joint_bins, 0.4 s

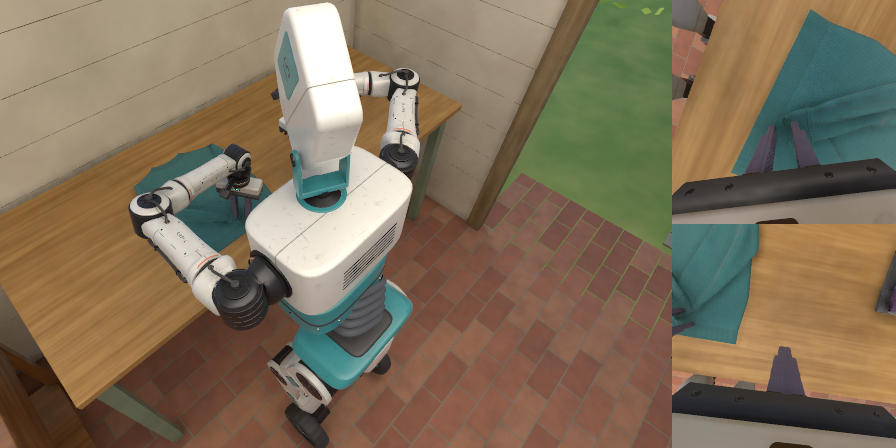R joints 96 60 -93 108 -87 91 -132, 439 -291 128, 1 0 -100, 0 -100 0, 0. L joints 88 3 -102 82 -96 80 -156, 457 -31 24, 9 6 -99, 83 55 11, 28. Torso joints 340. Base. Camera -301 388 1053, 39 -46 -79, -74 -67 2

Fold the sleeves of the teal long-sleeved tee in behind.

128 128 128 128 128 128 128 0 130 123 129 136 128 131 141 55 128 128 128 128
